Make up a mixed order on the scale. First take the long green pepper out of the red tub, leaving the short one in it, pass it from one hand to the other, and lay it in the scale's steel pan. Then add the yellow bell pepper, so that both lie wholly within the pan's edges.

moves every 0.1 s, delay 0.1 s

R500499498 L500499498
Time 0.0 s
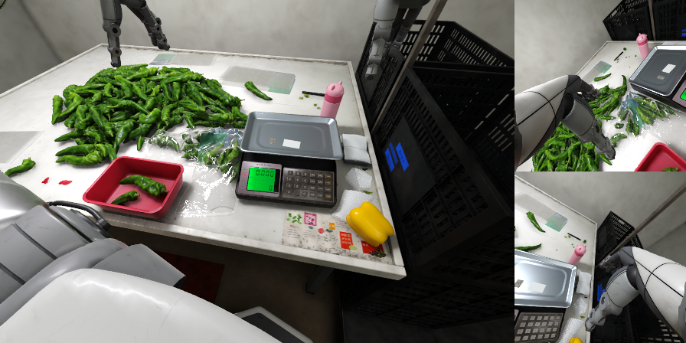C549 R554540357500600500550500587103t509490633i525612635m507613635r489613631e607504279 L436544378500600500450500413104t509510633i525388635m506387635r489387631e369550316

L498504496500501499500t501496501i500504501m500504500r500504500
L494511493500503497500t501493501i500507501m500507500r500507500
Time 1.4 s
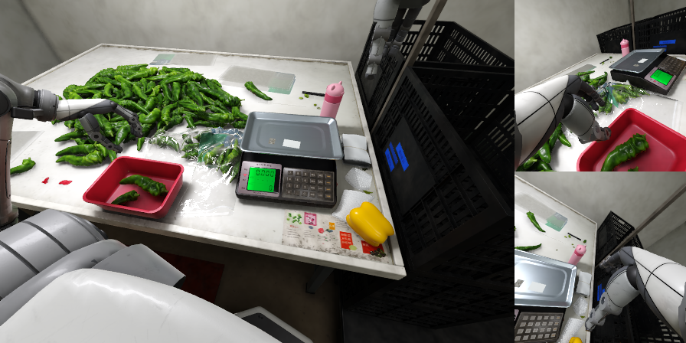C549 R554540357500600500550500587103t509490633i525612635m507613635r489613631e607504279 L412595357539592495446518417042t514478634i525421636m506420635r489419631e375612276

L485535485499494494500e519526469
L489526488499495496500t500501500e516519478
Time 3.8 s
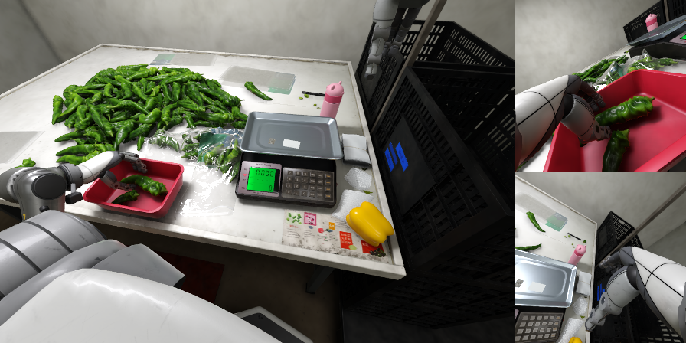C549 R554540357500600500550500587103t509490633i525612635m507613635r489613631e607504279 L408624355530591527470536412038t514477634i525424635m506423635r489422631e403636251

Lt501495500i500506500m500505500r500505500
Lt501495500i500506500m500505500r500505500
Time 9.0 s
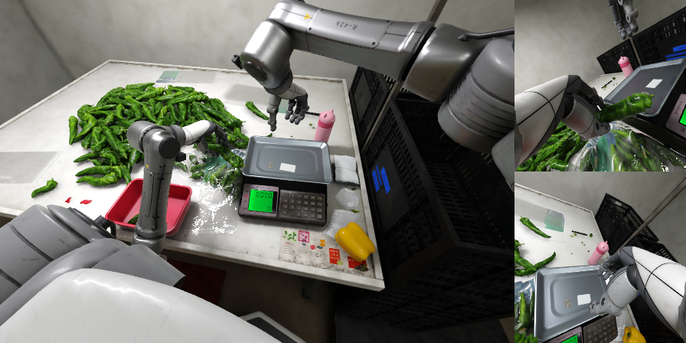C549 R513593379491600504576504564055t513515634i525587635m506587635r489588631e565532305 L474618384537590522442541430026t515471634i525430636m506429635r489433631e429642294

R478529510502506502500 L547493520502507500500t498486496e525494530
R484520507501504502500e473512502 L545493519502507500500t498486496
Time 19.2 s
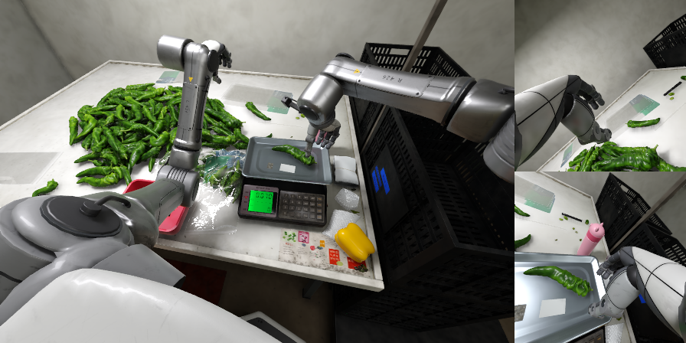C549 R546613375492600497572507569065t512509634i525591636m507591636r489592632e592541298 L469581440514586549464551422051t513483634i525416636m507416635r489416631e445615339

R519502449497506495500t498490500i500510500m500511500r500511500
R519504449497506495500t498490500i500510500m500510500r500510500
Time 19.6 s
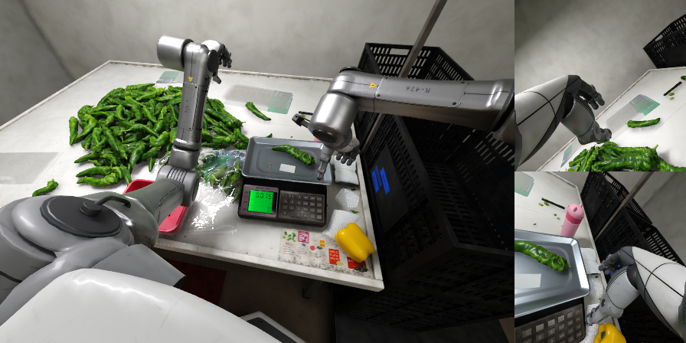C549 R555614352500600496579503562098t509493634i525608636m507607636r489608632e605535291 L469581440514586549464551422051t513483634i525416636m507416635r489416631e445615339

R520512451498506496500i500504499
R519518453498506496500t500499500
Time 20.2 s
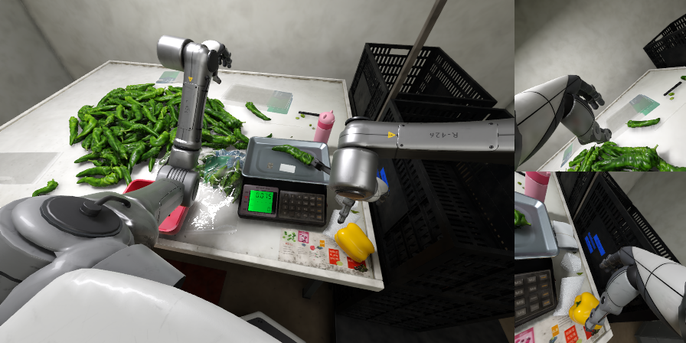C549 R566625327506600495585498553103t509490633i525612635m507612636r489613632e614539285 L469581440514586549464551422051t513483634i525416636m507416635r489416631e445615339

R509521479500502499500
R505512488500502500500
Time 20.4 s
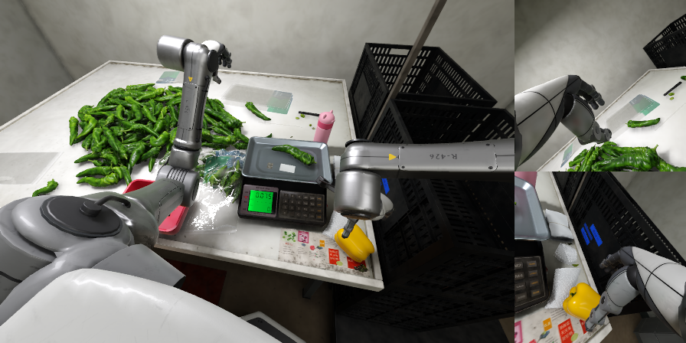C549 R569631320507600496586496551103t509490633i525612635m507612636r489613632e616543284 L469581440514586549464551422051t513483634i525416636m507416635r489416631e445615339

R502504494
hold
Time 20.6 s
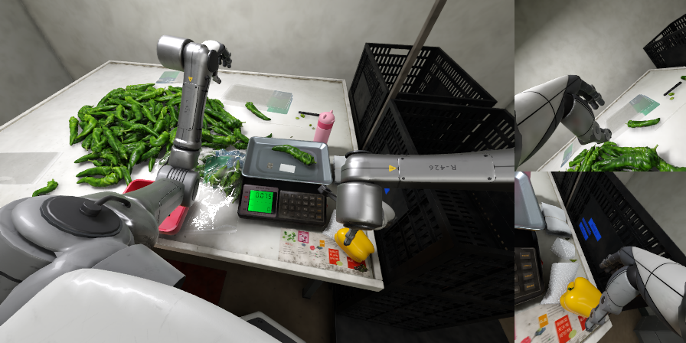C549 R570634318507600496587496550103t509490633i525612635m507612636r489613632e617545283 L469581440514586549464551422051t513483634i525416636m507416635r489416631e445615339

hold
hold
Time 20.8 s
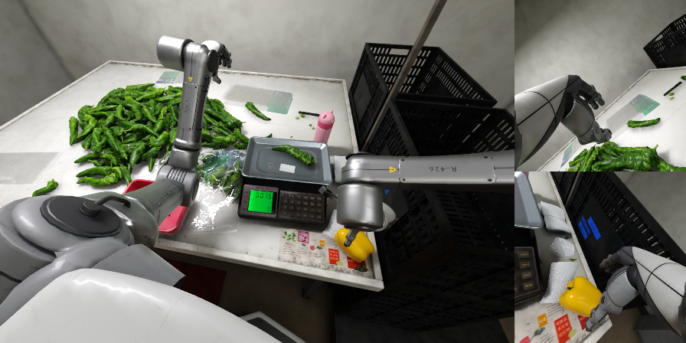C549 R571634317507600495587496549103t509490633i525612635m507612636r489613632e617545283 L469581440514586549464551422051t513483634i525416636m507416635r489416631e445615339

hold
hold
R500500500
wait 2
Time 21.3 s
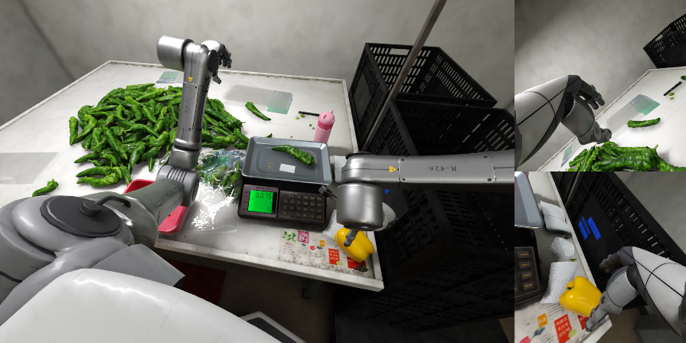C549 R571634318507600495587496549103t509490633i525612635m507612636r489613632e617545283 L469581440514586549464551422051t513483634i525416636m507416635r489416631e445615339

hold
Ri500501500m500501500
Rt499495498i500507497m500504498r500501499
Rt498485493i500513493m500511493r500508495
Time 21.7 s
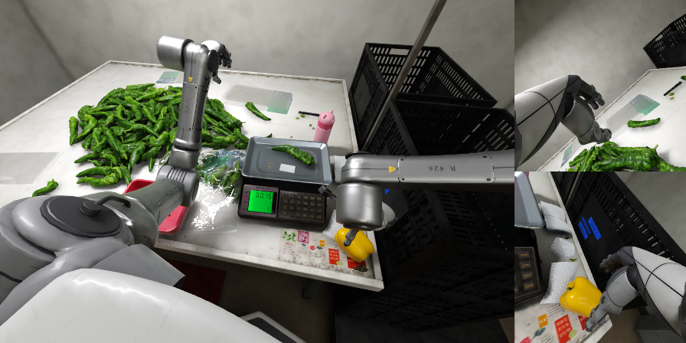C549 R571634318507600495587496549103t509490633i525613635m507612636r489613632e617546283 L469581440514586549464551422051t513483634i525416636m507416635r489416631e445615339

Rt497476486i500523483m500519487r500518489
Rt498477484i500524481m500524481r500525482
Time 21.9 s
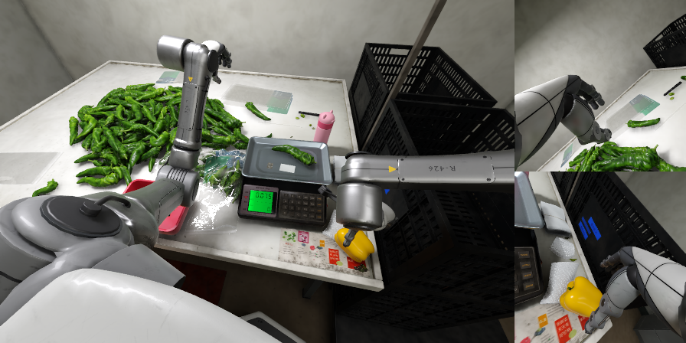C549 R571634318507600495587496549103t508484631i525617633m507617633r489616630e617546283 L469581440514586549464551422051t513483634i525416636m507416635r489416631e445615339

Rm500516486r500516486
Ri500507491m500509491r500512488
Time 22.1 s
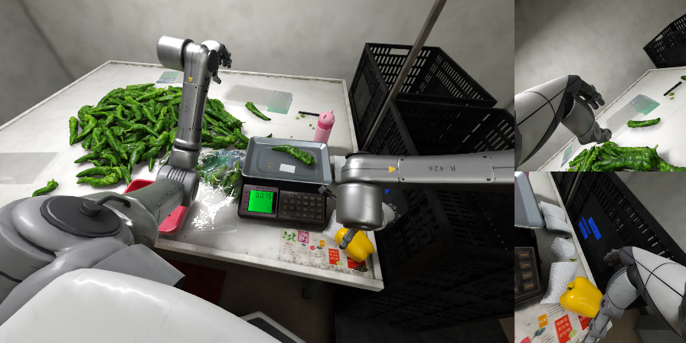C549 R571634318507600495587496549103t506467621i525635620m507632622r489632620e617546283 L469581440514586549464551422051t513483634i525416636m507416635r489416631e445615339

Rt500498498i500503496m500504496
hold
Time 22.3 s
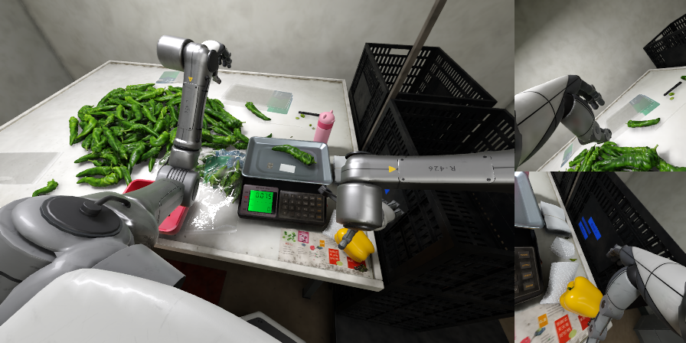C549 R571634318507600495587496549103t506462615i525641614m507640614r488640612e617546283 L469581440514586549464551422051t513483634i525416636m507416635r489416631e445615339

R500501499501499500500t500502502i500497503m500498503r500496504
R500507499501498499500t501507505i500493507m500494507r500492508
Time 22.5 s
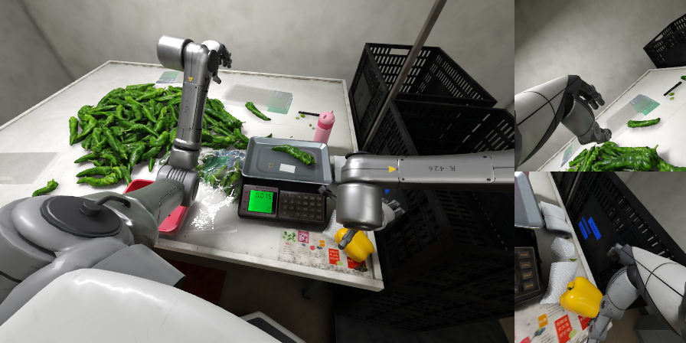C549 R571634318507600495587496549103t506461615i525642612m507642612r488643608e617546283 L469581440514586549464551422051t513483634i525416636m507416635r489416631e445615339

R500514498501497498500t501508508i500490509m500491509r500490509
R500522498t501511509i500490509m500489509r500490509
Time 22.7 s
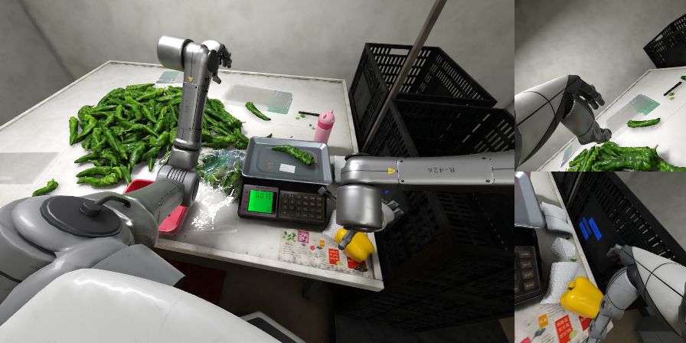C549 R570636318507600496586496550103t506464617i525639616m507639616r489639613e616546283 L469581440514586549464551422051t513483634i525416636m507416635r489416631e445615339

R500527499500499499500t501511507i500489509m500489509r500489508
R500525499t501511505i500489508m500489508r500489508
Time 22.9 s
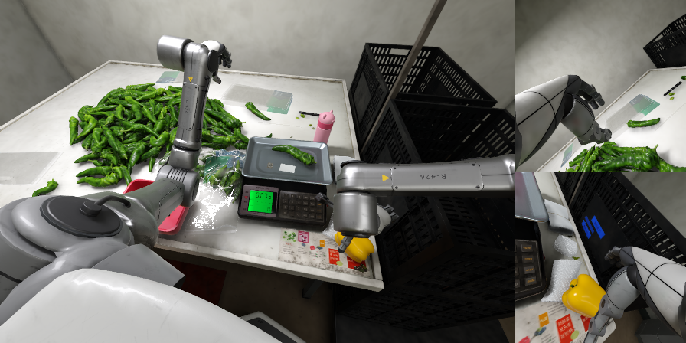C549 R571640318509600497585494552103t506470623i525632622m507632622r489632619e615549284 L469581440514586549464551422051t513483634i525416636m507416635r489416631e445615339

R500520499t500501501i500494504m500495504r500495504
R500517498t500497499i500495503m500495503r500495503
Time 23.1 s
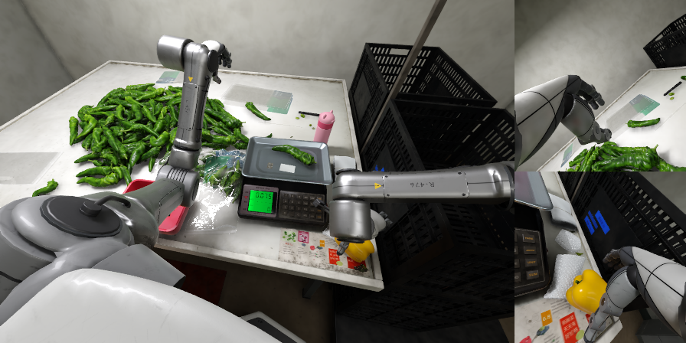C549 R570647318509599496585494552103t507478627i525623628m507624629r489623625e614555285 L469581440513586549464551422051t513483634i525416636m507416635r489416631e445615339

R500513499t500497498i500495503m500494503r500495503
R500506499t500500499i500495503m500494503r500495503e501508499
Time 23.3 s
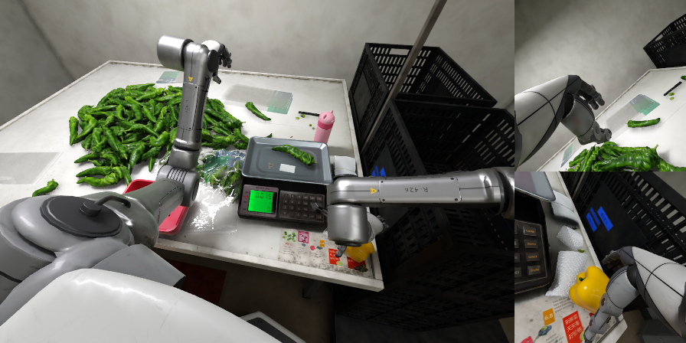C549 R570650318509599496585494552103t507477627i525622629m507623630r489622626e614556285 L469581440514586549464551422051t513483634i525416636m507416635r489416631e445615339

Rt501504501i500495503m500495503r500495503
Rt501505502i500495503m500495503r500495503
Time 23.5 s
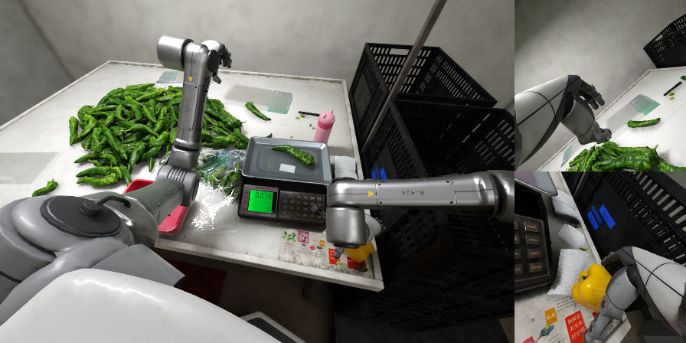C549 R570651318509600496585494552103t507477626i525618632m507617633r489618629e614557285 L469581440514586549464551422051t513483634i525416636m507416635r489416631e445614339

Ri500495502m500495502r500495502
R500500499t500503501i500495502m500495501r500495501
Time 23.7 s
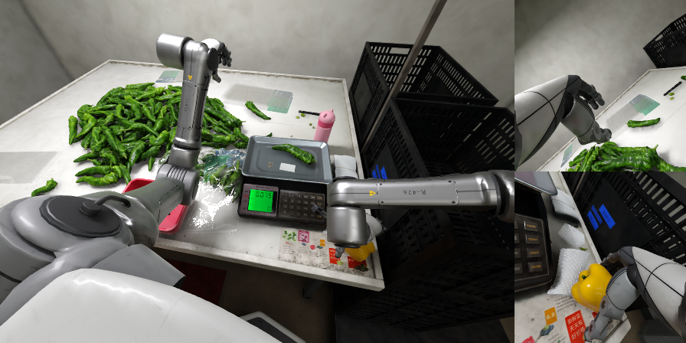C549 R570651318509600496585494552103t508480628i525616633m507615634r489615630e614557285 L469580440514586549464551422051t513483634i525416636m507416635r489416631e445614339

Rt501505502i500496501m500495500r500495500
Rt501506503m500495500r500495500
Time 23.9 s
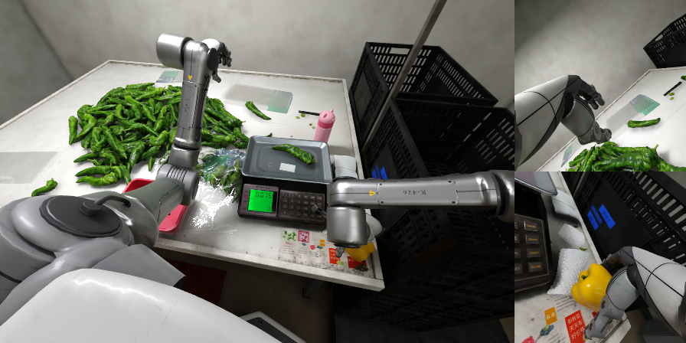C549 R570651318509600496585494552103t508481628i525612635m507612635r489612631e614557285 L469580440514586549464551422051t513483634i525416636m507416635r489416631e445614340

Ri500496500m500494500r500495500
Rt500504502i500494500m500494500r500495500
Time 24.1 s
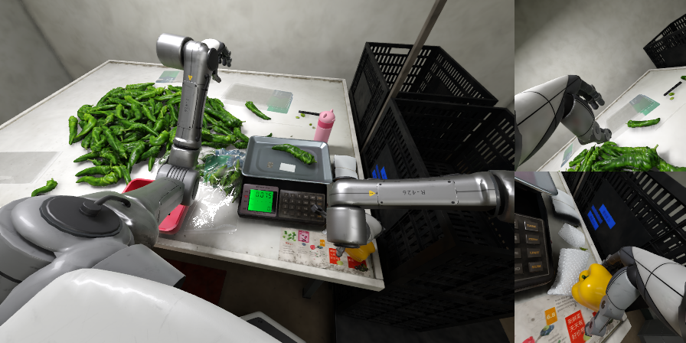C549 R570651318509600496585494552103t508485630i525610635m507608635r489609631e614557285 L469580440514586549464551422051t513483634i525416636m507416635r489416631e445614339

Rt500503502i500495500m500494500r500495500
Rt500503502i500495500m500495500r500495500
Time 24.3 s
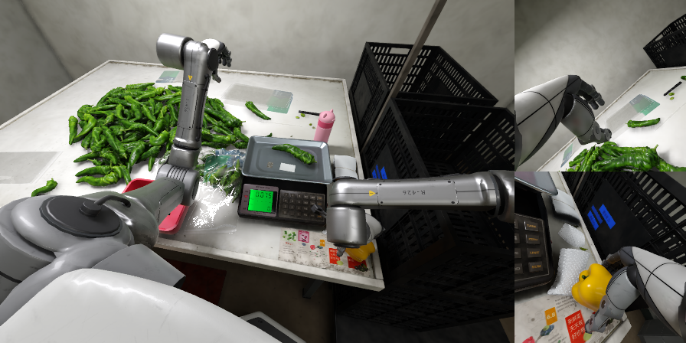C549 R570651318509600496585494552099t509488632i525605635m507603635r489604631e614557285 L469580440514586549464551422051t513483634i525416636m507416635r489416631e445614339

Rt501504501i500495500m500495500r500495500
Rt501505501i500495500m500495500r500495500
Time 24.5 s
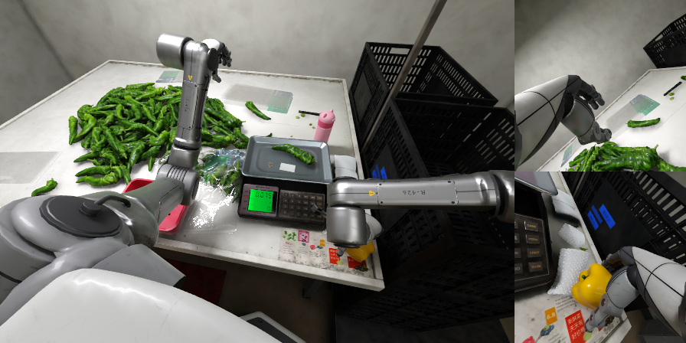C549 R570651318509600496585494552096t509489633i525603635m507601635r489602631e614557285 L469580440514586549464551422051t513483634i525416636m507416635r489416631e445614339

Ri500495500m500495500r500495500
Rt501505500i500495500m500495500r500495500
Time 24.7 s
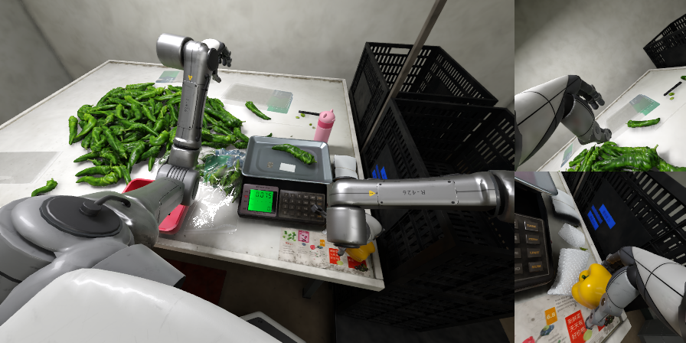C549 R570651318509600496585494552089t509493634i524599635m507598635r489599631e614557285 L469580440514586549464551422051t513483634i525416636m507416635r489416631e445614339

Rt501505500i500495500m500495500r500495500
Rt501505500i500495500m500495500r500495500
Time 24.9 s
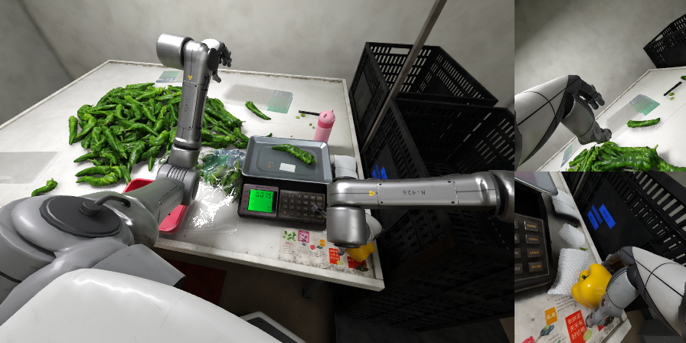C549 R570651318509600496585494552081t510497634i524595635m507593635r489595631e614557285 L469580440514586549464551422051t513483634i525416636m507416635r489416631e445614339

Rt501505500i500495500m500495500r500495500
Rt501505500i500495500m500501500r500495500
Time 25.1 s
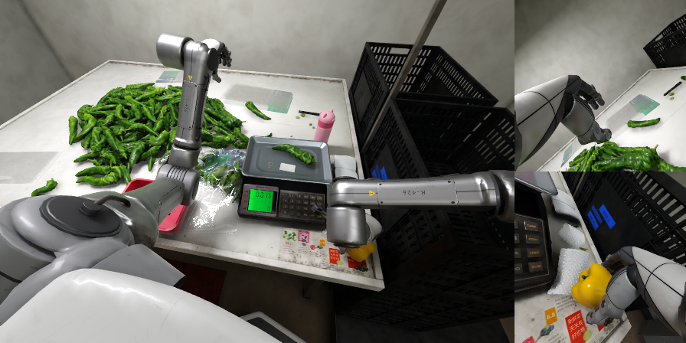C549 R570651318509600496585494552077t510499634i524593635m507592635r489592631e614557285 L469580440514586549464551422051t513483634i525416636m507416635r489416631e445614339

Rt501505500i500501500m500502500r500495500
Rt500502500i500499500m500499500r500496500
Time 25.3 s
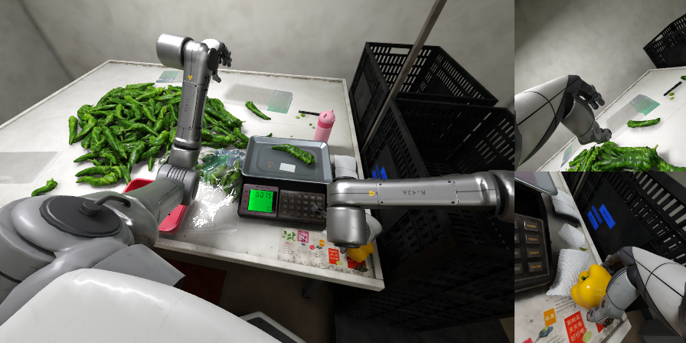C549 R570651318509600496585494552072t511502634i524590635m507591635r489588631e614557285 L469580440514586549464551422051t513483634i525416636m507416635r489416631e445614339

Rt500509501i500494500m500496500r500499500
Rt501516501i500490500m500494500r500498500
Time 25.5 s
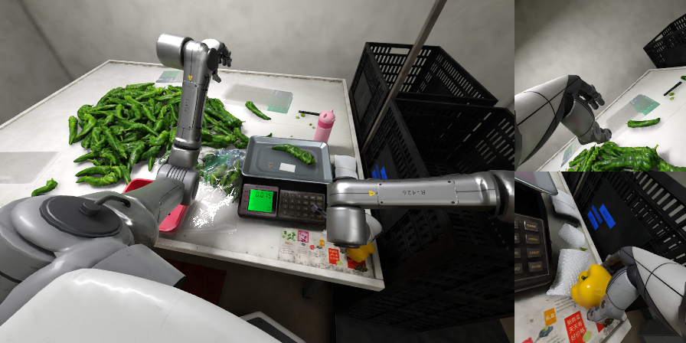C549 R570651318509600496585494552072t511503634i524591635m507591635r489588631e614557285 L469580440514586549464551422051t513483634i525416636m507416635r489416631e445614339

Rt501520500i500490499m500494499r500497500
Rt501519499m500495499
Rt501520499i499489499m500494499r500496500
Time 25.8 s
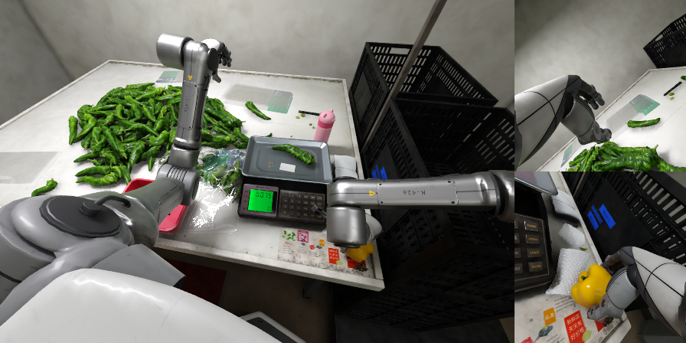C549 R570651318509600496585494552066t511505634i525588635m507588635r489587631e614557285 L469580440514586549464551422051t513483634i525416636m507416635r489416631e445614339

Rt500519499
Rt500518499
Rt500518499r500496499
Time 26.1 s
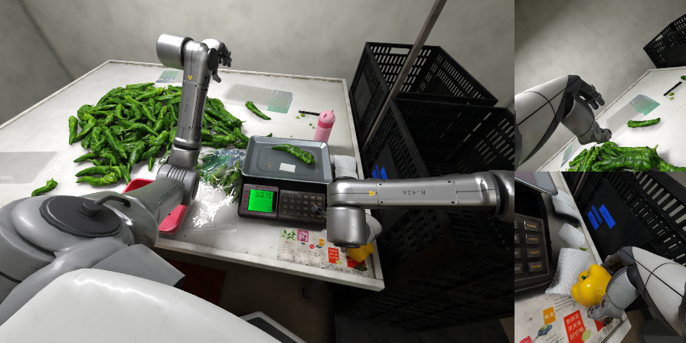C549 R570651318509600496585494552064t511506634i525588635m507587635r489587631e614557285 L469580440514586549464551422051t513483634i525416636m507416635r489416631e445614339

Rt500518499
Rt500518499
Rt500518499
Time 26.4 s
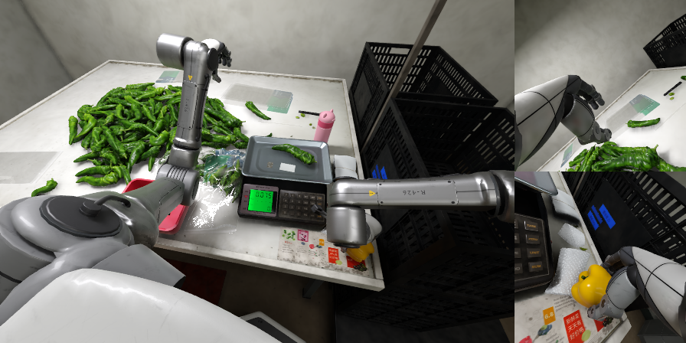C549 R570651318509600496585494552064t511506634i525587635m507587635r489586631e614557285 L469580440514586549464551422051t513483634i525416636m507416635r489416631e445614339

Rt500518499r500497500
Rt500518499e505512494
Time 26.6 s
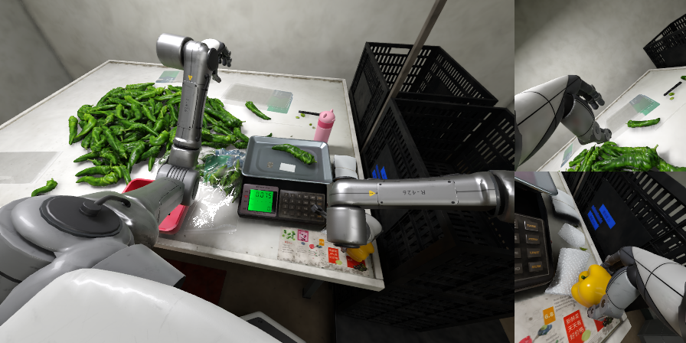C549 R570651318509600496585494552064t511507634i525587635m507587635r489586631e614557285 L469580440514586549464551422051t513483634i525416636m507416635r489416631e445614339

Rt500518499e508520490
R501497499t500518499e509516490
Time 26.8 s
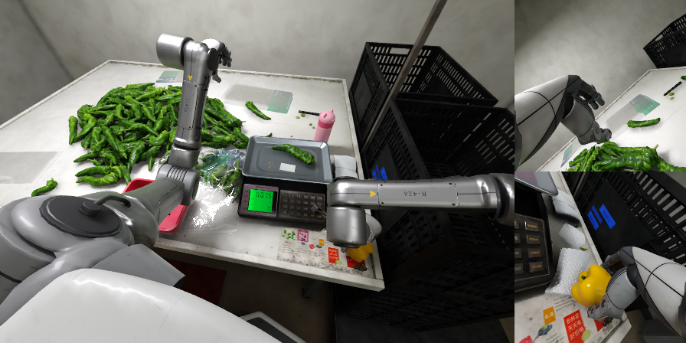C549 R570651318509600496585494552064t511507634i525587635m507587635r489586631e614559284 L469580440514586549464551422051t513483634i525416636m507416635r489416631e445614339

R500489499t499518499e505497497
R500478499t499517499
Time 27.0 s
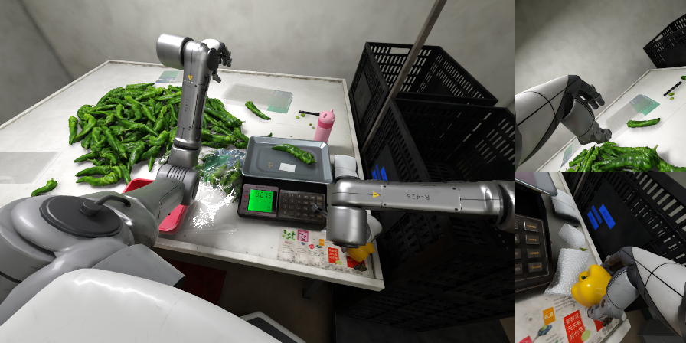C549 R570650318509600496585494552064t511507634i525587635m507587635r489586631e616563282 L469580440514586549464551422051t513483634i525416636m507416635r489416631e445614339

R499464501t499518499
R496452504500499500500t499518499e500458505
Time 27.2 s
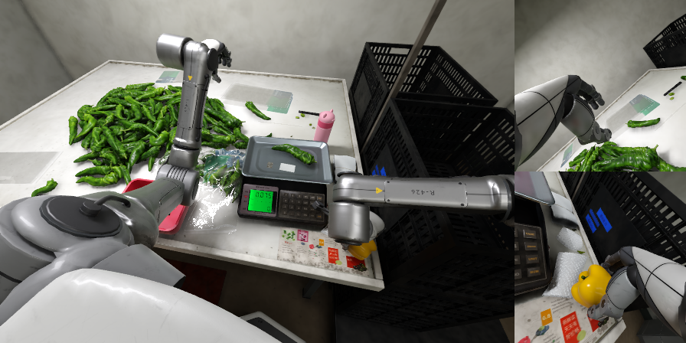C549 R570645318509600496585494552064t511507634i525587635m507587635r489586631e616559282 L469581440514586549464551422051t513483634i525416636m507416635r489416631e445614339

R489449511500498500500t499518499e490451510
R481452520500496500500t499518499
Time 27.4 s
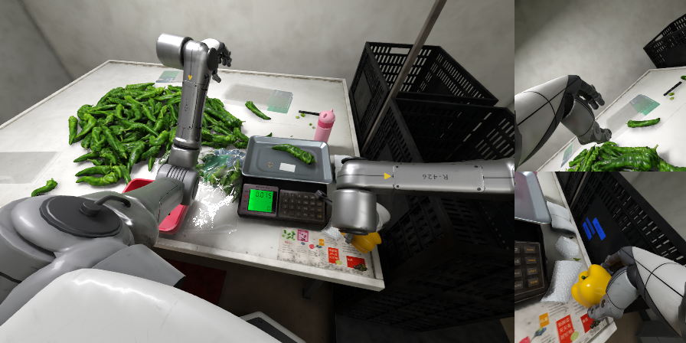C549 R569634319509600497585494553064t511507634i525587635m507587635r489586631e616551283 L469580440513586549464551422051t513483634i525416636m507416635r489416631e445614340

R473459529500495500500t499518499
R469469533500494500500t499518499
